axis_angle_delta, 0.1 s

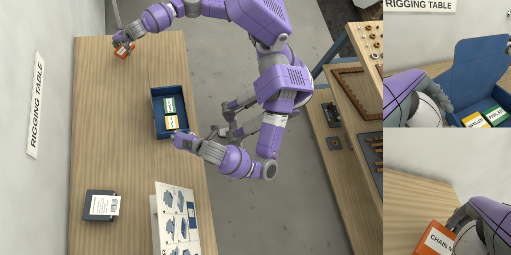R 701 -249 939, 0 0 -100, 79 -61 0, 55, tips 15 10 124, 21 80 125, 4 80 125, -13 80 121. L 450 287 1067, -10 -57 -82, -98 18 0, 21, tips 15 -29 124, 21 -65 126, 4 -65 125, -13 -65 121. Base. Camera 535 698 2108, -10 -38 -92, -99 12 6

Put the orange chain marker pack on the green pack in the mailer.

right position: -4.3 1.8 1.9; rotation: 0.00 0.10 0.99 2.3; gripper: 4.0; thumb: 0.0 1.4 -0.1; index: 0.0 -0.8 -0.1; middle: 0.0 -0.4 -0.1; ring: 0.0 -0.2 0.0
left position: 0.0 0.0 0.0; gripper: 2.1; thumb: 0.0 0.1 0.0; index: 0.0 0.0 0.0; middle: 0.0 0.0 0.0; ring: 0.0 0.0 0.0
base: 0.0 0.0 0.0
